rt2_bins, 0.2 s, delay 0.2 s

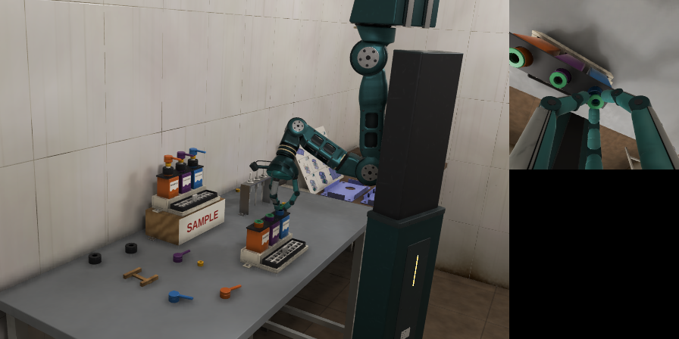R 222 180 146, 0 0 -100, 33 -94 0, 22, tips 0 -17 153, 19 11 152, -16 9 153. Base. Camera -895 1267 702, 73 -63 -28, -64 -76 6

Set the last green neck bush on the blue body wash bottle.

0 127 129 127 128 128 128 244 128 128 128 128 128 128 128 128 128 128 128 128
